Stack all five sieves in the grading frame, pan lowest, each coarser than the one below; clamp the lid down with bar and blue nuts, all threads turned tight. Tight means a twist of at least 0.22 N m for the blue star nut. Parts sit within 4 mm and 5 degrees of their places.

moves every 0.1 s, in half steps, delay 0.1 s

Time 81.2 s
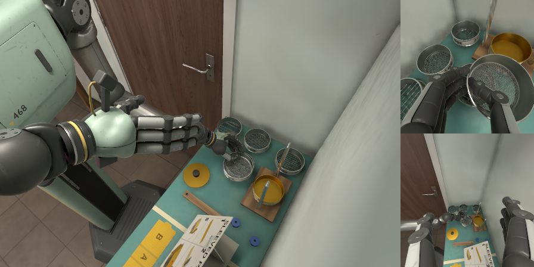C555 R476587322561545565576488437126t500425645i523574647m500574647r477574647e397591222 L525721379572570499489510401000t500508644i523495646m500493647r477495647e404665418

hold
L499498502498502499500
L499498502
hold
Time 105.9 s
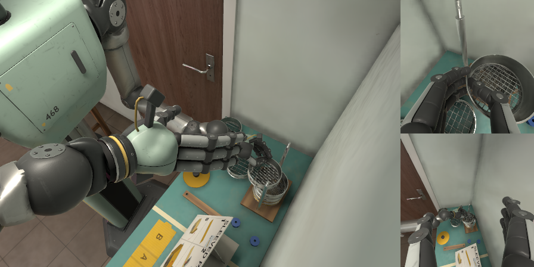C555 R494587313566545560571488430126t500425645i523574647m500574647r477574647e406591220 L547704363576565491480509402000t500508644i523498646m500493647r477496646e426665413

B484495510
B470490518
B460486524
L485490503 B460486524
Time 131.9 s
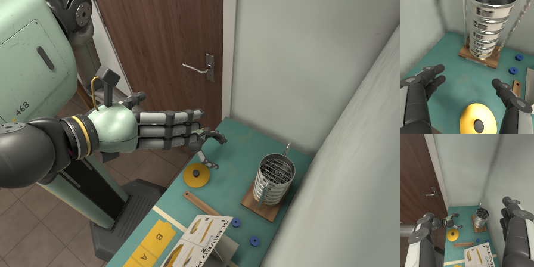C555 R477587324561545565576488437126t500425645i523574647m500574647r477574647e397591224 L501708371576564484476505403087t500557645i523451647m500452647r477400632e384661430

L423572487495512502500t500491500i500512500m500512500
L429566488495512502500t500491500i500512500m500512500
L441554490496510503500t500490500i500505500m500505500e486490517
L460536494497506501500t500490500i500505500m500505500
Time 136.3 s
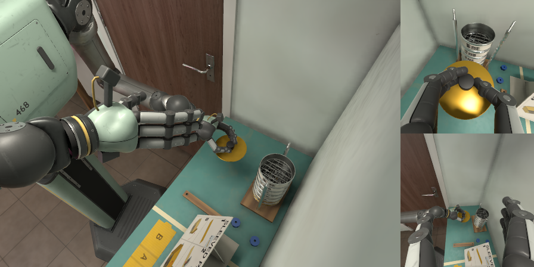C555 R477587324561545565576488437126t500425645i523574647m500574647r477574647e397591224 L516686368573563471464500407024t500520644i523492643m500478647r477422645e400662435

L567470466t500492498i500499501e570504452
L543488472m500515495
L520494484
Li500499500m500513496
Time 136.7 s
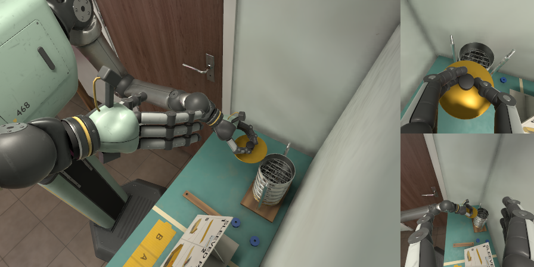C555 R477587324561545565576488437126t500425645i523574647m500574647r477574647e397591224 L531679361572563472464500407025t500520645i523491644m500478647r477422645e414664426

L496498503t500493497m500512496
Lt500494498i500498501m500511497
L502500501t500495499i500497501
L515500490t500494498i500499500m500513496
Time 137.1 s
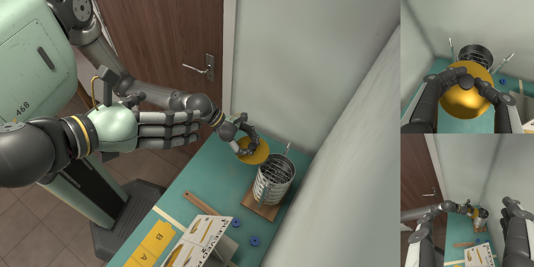C555 R477587324561545565576488437126t500425645i523574647m500574647r477574647e397591224 L531679361573563471464500407025t500521645i523490644m500478647r477422645e415664425

L532500476499498497500t500493498
L554502461497498496500m500512496
L568504453
L569502451497500496500e568484456
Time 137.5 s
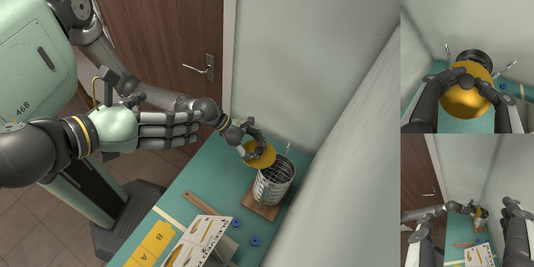C555 R477587324561545565576488437126t500425645i523574647m500574647r477574647e397591224 L538680356574562472464500407025t500521645i523489644m500479647r477422645e422663421

L560502454e562482463
L539510471
L518516489
L504518497
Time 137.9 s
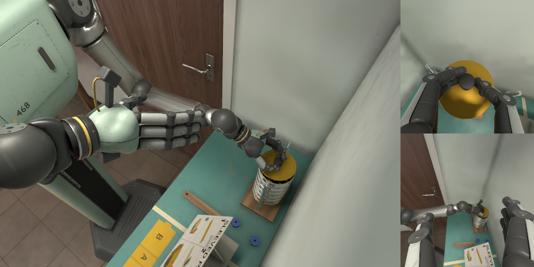C555 R477587324561545565576488437126t500425645i523574647m500574647r477574647e397591224 L552682346574560471464499407025t500521645i523489644m500479647r477422645e433660413

L497514501
L495508502
L494502503
L496500503503500504500
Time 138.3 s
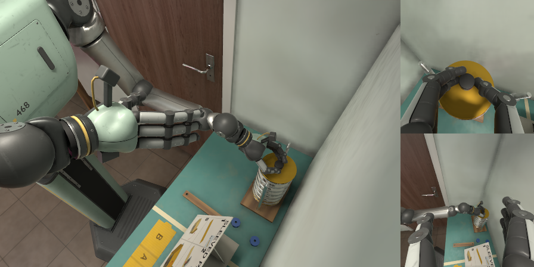C555 R477587324561545565576488437126t500425645i523574647m500574647r477574647e397591224 L552685346574560471464499407025t500521645i523489644m500479647r477422645e433660412

L499502502504500509500
L500500500
L498502499t500494498m500510497
L499500502t500498499m500503499
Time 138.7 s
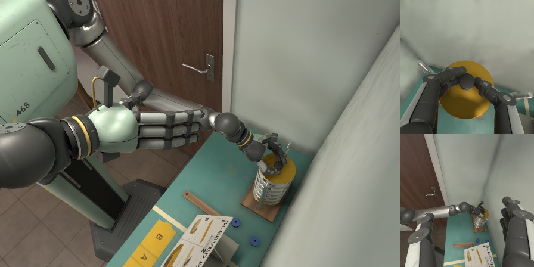C555 R477587324561545565576488437126t500425645i523574647m500574647r477574647e397591224 L552686346572564472464500407025t500521645i523489644m500479647r477422645e435659411

Lt500501500m500499500
Li500499500
L498498503t500501500i500498500m500499500
Lt500501500m500499500
Lt500503500i500496500m500497500
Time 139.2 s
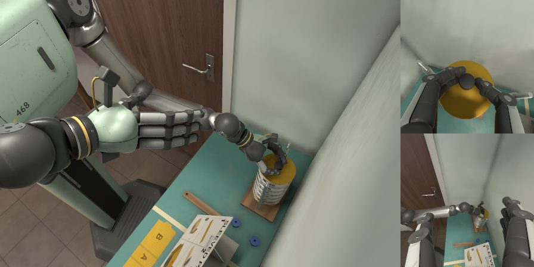C555 R477587324561545565576488437126t500425645i523574647m500574647r477574647e397591224 L552686346572564472464500407028t500523645i523488644m500477647r477422645e435659411

Lt500507500i500490501m500495500r500492496
Li500489502m500497500r500486492
Lt500503500i500490502r500486492
L496496503m500501499r500487492
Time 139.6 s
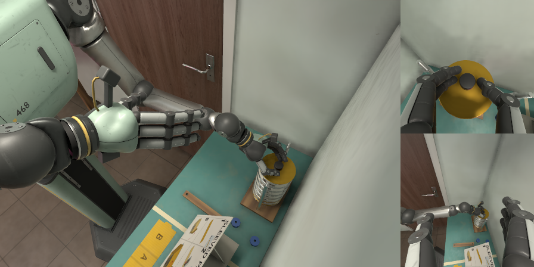C555 R477587324561545565576488437126t500425645i523574647m500574647r477574647e397591224 L552686346572564472464500407038t500528645i523479646m500473647r477413640e434659411

L487478507r500490493
L473462515i500498500r500491493
L448468535r500494495
L426484555e440516549
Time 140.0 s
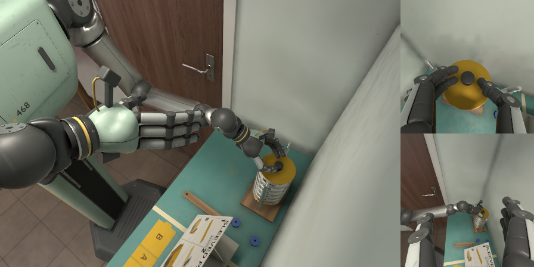C555 R477587324561545565576488437126t500425645i523574647m500574647r477574647e397591224 L548681348572564472464500407037t500529645i523475646m500474647r477401632e433660412

L414498564r500498498e426516559
L416502563e424510554
L432504551e435506542
L456502533
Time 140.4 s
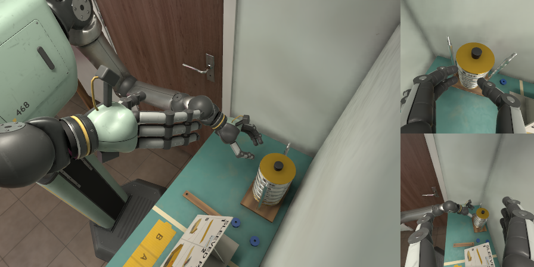C555 R477587324561545565576488437126t500425645i523574647m500574647r477574647e397591224 L531681361572564472464499407037t500528645i523474646m500474646r477398629e417663424

L478502515
L493500505
hold
hold
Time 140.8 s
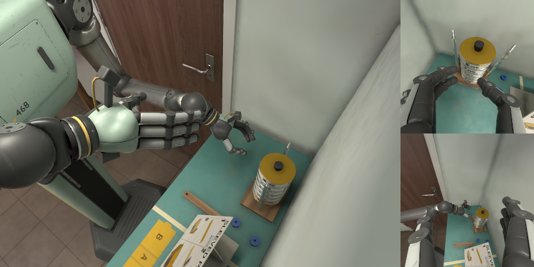C555 R477587324561545565576488437126t500425645i523574647m500574647r477574647e397591224 L527681364572564472464499407037t500528645i523474646m500474646r477398629e410664428

hold
Lt500506502i500493502m500493502r500504503
Lt500522504i500478504m500481503r500512509
Lt500538502i500462502m500464502r500522514
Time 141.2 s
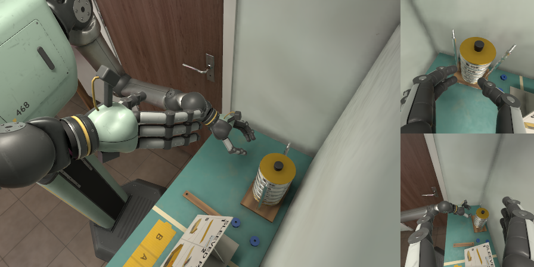C555 R477587324561545565576488437126t500425645i523574647m500574647r477574647e397591224 L527681364572564472464499407042t500531646i523471648m500471648r477400631e410664428

Lt500538499i500462498m500463499r500524514
Lt500531496i500475497
Lt500517496i500485497m500483497
Lt500509497r500504502
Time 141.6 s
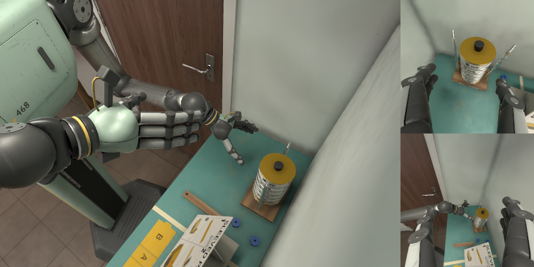C555 R477587324561545565576488437126t500425645i523574647m500574647r477574647e397591224 L527681364572564472464499407120t500570647i523431648m500433648r477424645e410664428

Li500497499
L497500501t500500499i500501500m500501500r500503501
L491506500507510499500t500496500i500505500m500506500r500506501
L484512496516520500500t500493499i500508499m500509499r500509500
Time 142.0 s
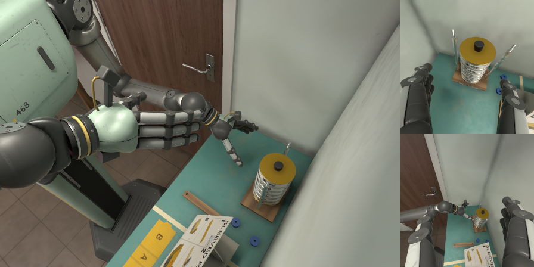C555 R477587324561545565576488437126t500425645i523574647m500574647r477574647e397591224 L526681364572564472463500407126t500574646i523427647m500427647r477427647e410664428

L478518494524532498500t500490499i500510499m500510499r500511499
L472524493531542497500t500490499i500510499m500510499r500510499
L467528493534546496500t500492500i500510500m500510500r500510500e517492528
L466528490533546498500t500493500i500511500m500511500r500510500e521492523
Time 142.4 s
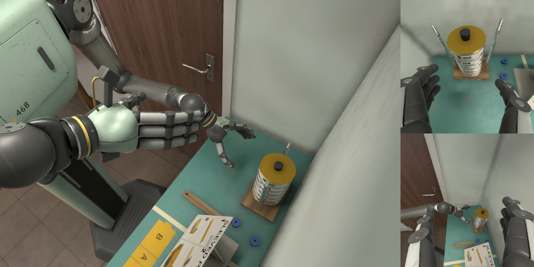C555 R477587324561545565576488437126t500425645i523574647m500574647r477574647e397591224 L521686362565569468441519421105t500563645i523440646m500440646r477440646e411663432

L467528489533548498500t500494500i500511500m500511500r500511500e525492516
L467528489533548498500t500493499i500512500m500511500r500512500
L467526489535548499500t500493499i500511500m500511500r500512500
L467526489536546497500t500492499i500512500m500512500r500512500
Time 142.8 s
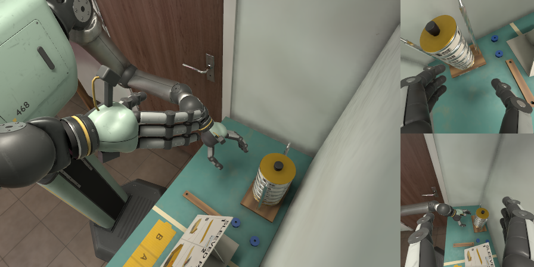C555 R477587324561545565576488437126t500425645i523574647m500574647r477574647e397591224 L514693359555576465419537454085t500556645i523453646m500453646r477453646e416661438

L470526488534546496500t500491500i500512500m500512500r500512500
L468528487533548498500t500490500i500512500m500512500r500512500
L468528487535548499500t500490500i500505500m500505500r500505500
L469528485535546499500t500490500i500505500m500505500r500505500
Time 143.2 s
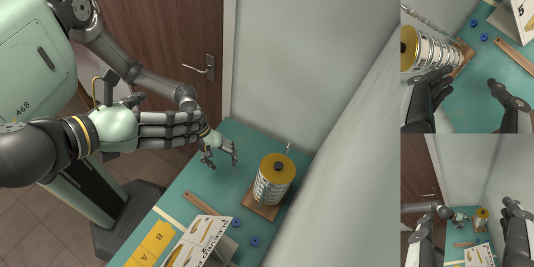C555 R477587324561545565576488437126t500425645i523574647m500574647r477574647e397591224 L507699357545584469412546496062t500546645i523466646m500467647r477467647e422659439

L472528484533546498500t500490500i500503500m500503500
L472528484531546497500t500489500i500503500
L472530484526550499500t500497500i500502500m500502500r500502500e538490489
L474530485521554500500t500488498i500508499m500508499r500507499
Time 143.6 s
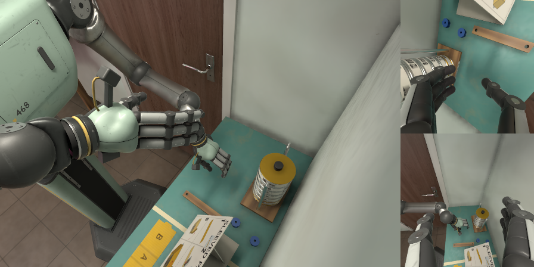C555 R477587324561545565576488437126t500425645i523574647m500574647r477574647e397591224 L501706353538589476419544538048t500536645i523470646m500470647r477470647e430658437

L476528486518554501500t500498500i500501500m500501500r500501500
L477528485517554503500t500497500i500501500m500501500r500501500
L478528483517556503500i500497501m500497501r500497501
L478528483514556503500m500498500r500498500
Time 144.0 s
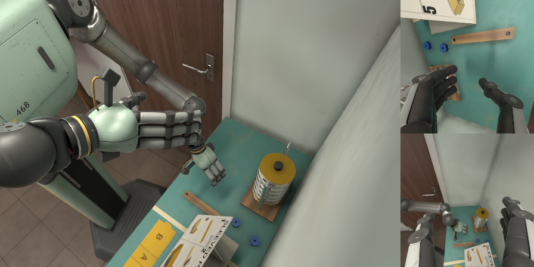C555 R477587324561545565576488437126t500425645i523574647m500574647r477574647e397591224 L496713350527593476442536573041t500531645i523473646m500473646r477473646e437656435

L478530483516556504500m500498500
L478530481517554503500i500499500
L478530478515556502500
L478528481515554502500
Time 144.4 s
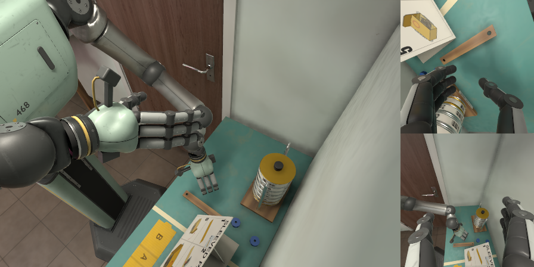C555 R477587324561545565576488437126t500425645i523574647m500574647r477574647e397591224 L491720346516596478477525594043t500531645i523471647m500471647r477471646e445653430

L478528481517554503500
L478530481517556503500
L478530481515556502500
L478530481515556502500
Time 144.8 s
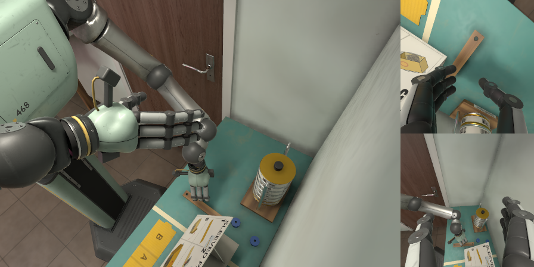C555 R477587324561545565576488437126t500425645i523574647m500574647r477574647e397591224 L487727342507599486518512598043t500531645i523470647m500471647r477471646e451650422

L478528481516554500500
L478528481515552502500
L483522486512540502500
L489512491509528500500
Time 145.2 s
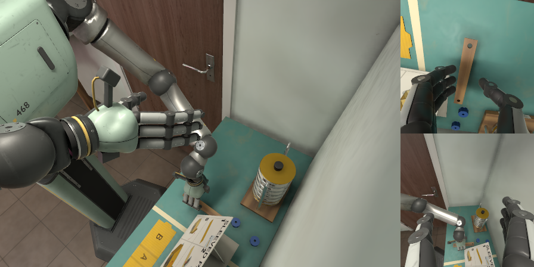C555 R477587324561545565576488437126t500425645i523574647m500574647r477574647e397591224 L483734338502600496554502584043t500531645i523470647m500471647r477471646e456647411

L493506496
L497500501500504500500
L499498502500500500500
hold
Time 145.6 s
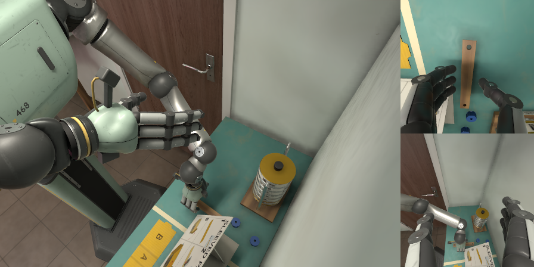C555 R477587324561545565576488437126t500425645i523574647m500574647r477574647e397591224 L482735337502600499562500578043t500531645i523470647m500471647r477471646e457646407

hold
L492512507
L485526510
L487534511
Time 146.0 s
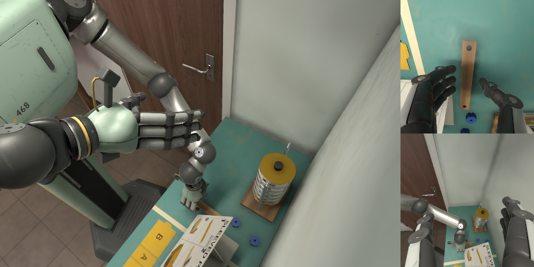C555 R477587324561545565576488437126t500425645i523574647m500574647r477574647e397591224 L481737337502600499562499578043t500531645i523470647m500471647r477471646e457647407

L494530506t500499500i500502500m500502500r500501500
L498526503t500495500i500506500m500505500r500505500
L499520502t500492500i500509500m500508500r500508500
L499510502t500489500i500511500m500511500r500511500
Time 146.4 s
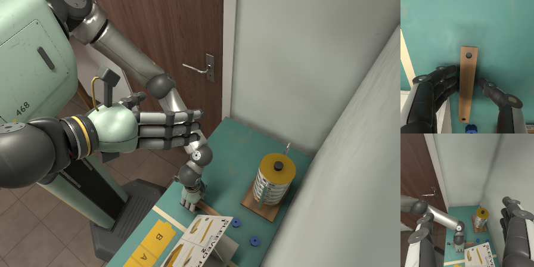C555 R477587324561545565576488437126t500425645i523574647m500574647r477574647e397591224 L480743338502600499562500578038t500529645i523474647m500473647r477473646e455648407

Lt500494500i500505500m500505500r500505500
Lt500496500i500505500m500505500r500505500
Lt500501500i500506500m500500499r500501500
Li500505500
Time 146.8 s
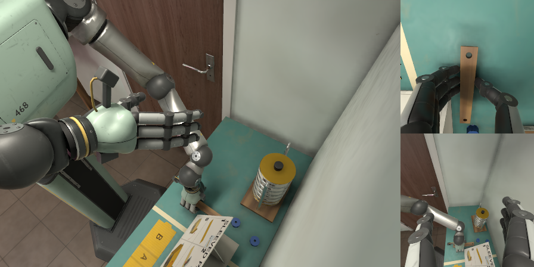C555 R477587324561545565576488437126t500425645i523574647m500574647r477574647e397591224 L479743337501600499562500578026t500523645i523478647m500479647r477480647e455648407

Li500505500
Li500505500
Lm500499500
Li500502500
Lt500490497i500505498m500504499r500506498
Lt500480492i500511496m500510497r500511496
Lt500473488i500516495m500514496r500515495
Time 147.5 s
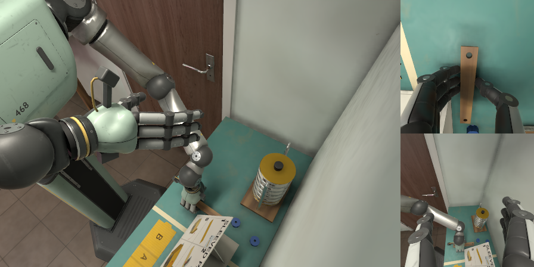C555 R477587324561545565576488437126t500425645i523574647m500574647r477574647e397591224 L480744337501600499562500578026t500523644i523479646m500479646r477481647e455648407

Lr500515495
hold
hold
L500500504
L500494504
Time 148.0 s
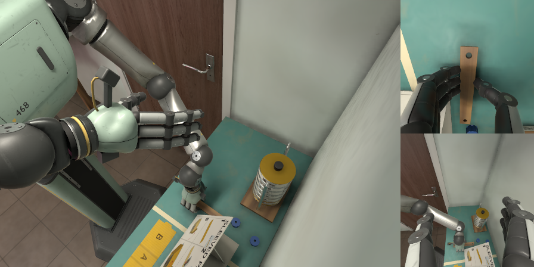C555 R477587324561545565576488437126t500425645i523574647m500574647r477574647e397591224 L480744338501600499562500578022t500521644i523480646m500481646r477482646e455648407

L500476504
L501452503501498498500
L508428507498490499500
L520410513498482499500
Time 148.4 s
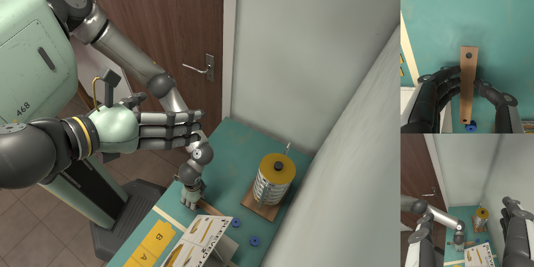C555 R477587324561545565576488437126t500425645i523574647m500574647r477574647e397591224 L480739338502600499561499579022t500521644i523480646m500481646r477481646e456648408

L537408523500468500500e549460511
L551410528500458500500e589418520
L558414532499454502500e599396528
L556414536499452502500e585396529
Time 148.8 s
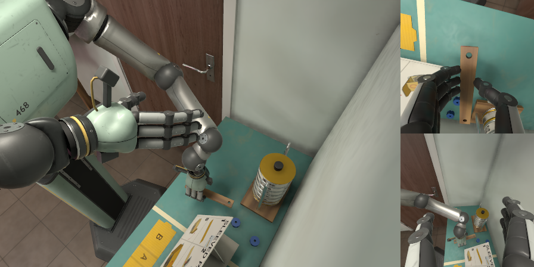C555 R477587324561545565576488437126t500425645i523574647m500574647r477574647e397591224 L487720342503600498543500590022t500521644i523480646m500481646r477481646e466639413

L553412536497452501500e565404532
L551414535497454498500e548414536
L552414534494454494500e539416540
L554414535491452492500e533416544
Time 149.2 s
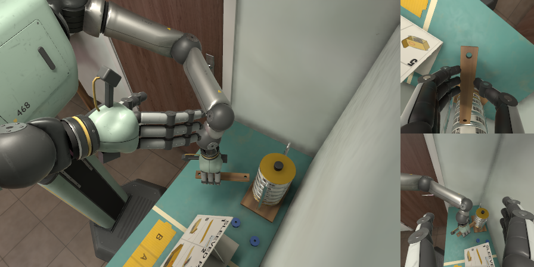C555 R477587324561545565576488437126t500425645i523574647m500574647r477574647e397590224 L499702349505600497510502599022t500521644i523480646m500481646r477481646e480619420

L553416532491452492500e526416544
L557416529491452492500e523412533
L561424518490450494500e519416515
L569434504489448499500e517422494
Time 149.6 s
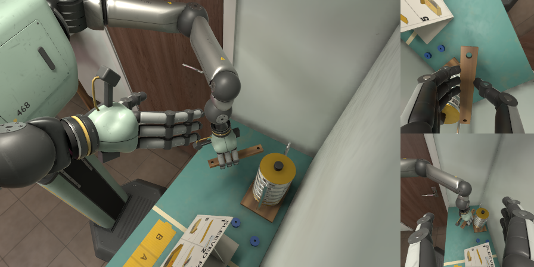C555 R477587324561545565576488437126t500425645i523574647m500574647r477574647e397591224 L511684356512599493474510596022t500521644i523480646m500481646r477481646e486600430

L579448482492446502500m500513495e519426458
L581466465496448507500e517438420
L585480451497450510500e514460393
L578492447500456512500e502480373
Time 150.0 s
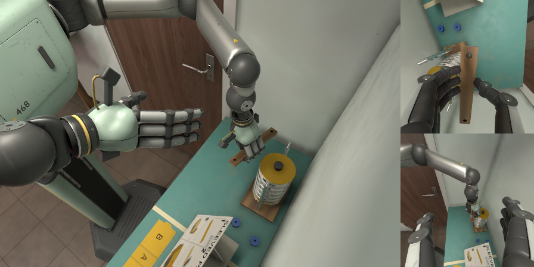C555 R477587325561545565576488437126t500425645i523574647m500574647r477574647e397590224 L528673353513599493439514578022t500521644i523480646m500481646r477482646e490584422

L560498458504468514500e492490367
Re499498502 L542494471505478512500e483490374
L518494487502488505500
hold
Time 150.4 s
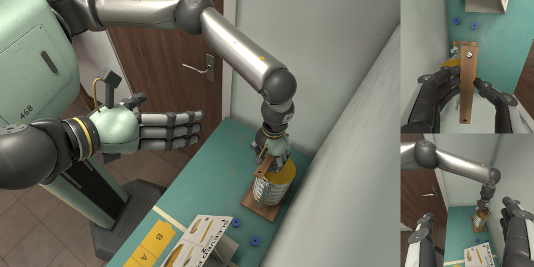C555 R477587324561545565576488437126t500425645i523574647m500574647r477574647e398591224 L542673344505600498420505559022t500521644i523480646m500481646r477482646e489581397

hold
hold
hold
hold
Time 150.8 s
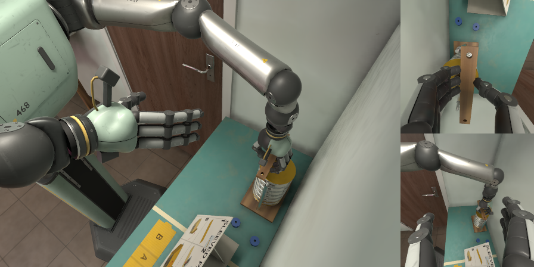C555 R477587324561545565576488437126t500425645i523574647m500574647r477574647e397591224 L543672343504600497419505558022t500521644i523480646m500481646r477482646e489581394

hold
hold
hold
L495498504
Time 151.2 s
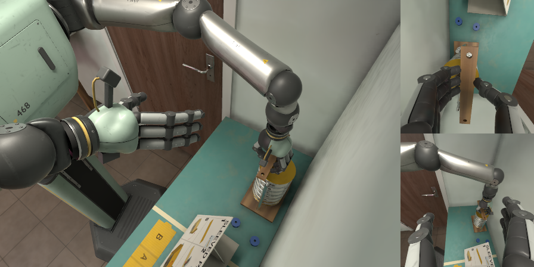C555 R477587324561545565576488437126t500425645i523574647m500574647r477574647e397591224 L543673343504600497419505558022t500521644i523480646m500481646r477482646e489581394

L496500503
hold
L502500497503500499500
L514502487504500497500
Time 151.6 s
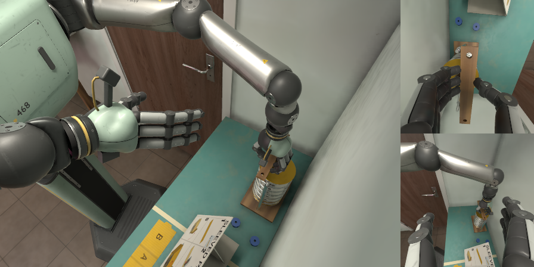C555 R477587324561545565576488437126t500425645i523574647m500574647r477574647e397591224 L543673343504600497419505558022t500521644i523480646m500481646r477482646e489581394

L517506482506500497500
L513508484506500497500
L506508490505500496500e472518439
L498510499e489510475
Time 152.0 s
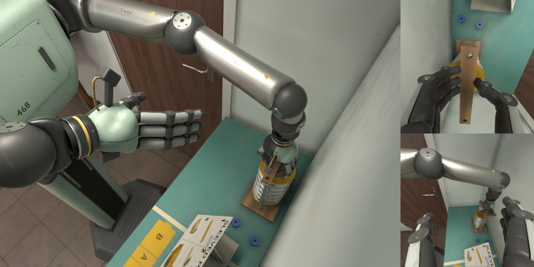C555 R477587324561545565576488437126t500425645i523574647m500574647r477574647e397591224 L547674339506600501419504558022t500521644i523480646m500481646r477482646e484584379

L496510507e495508493
L493508508497498501500e496510495
L493508508497500501500
L496510507499502502500
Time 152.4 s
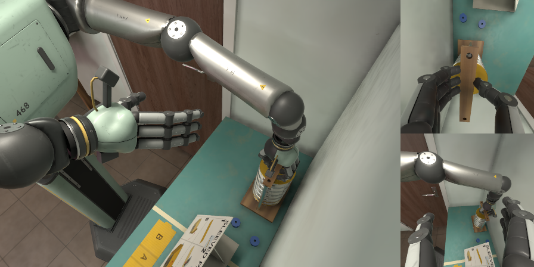C555 R477587324561545565576488437126t500425645i523574647m500574647r477574647e397591224 L548676338507600501418505558022t500520644i523481646m500481646r477481646e483584377

L496512507t500477490m500514495
L494514506500500500500
L493516508
hold
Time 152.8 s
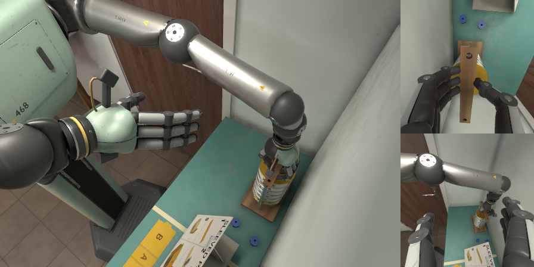C555 R476587324561545565576488437126t500425645i523574647m500574647r477574647e397591224 L548676338506600501419505558022t500521644i523481646m500481646r477482646e482585376

hold
hold
hold
L496504507503500499500
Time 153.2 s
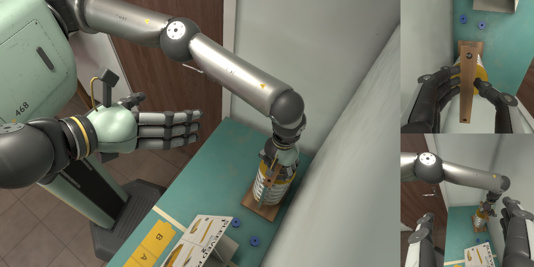C555 R477587324561545565576488437126t500425645i523574647m500574647r477574647e397591224 L548676338506600500419505558022t500520643i523481646m500481646r477481646e482585377

L496494507504500497500
L496494507504500497500
hold
L491496504501500498500
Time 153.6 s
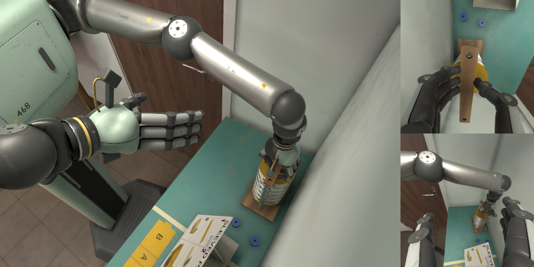C555 R477587324561545565576488437126t500425645i523574647m500574647r477574647e397591224 L548675339507600502419504558022t500521644i523481646m500481646r477481646e483584378

hold
hold
hold
hold
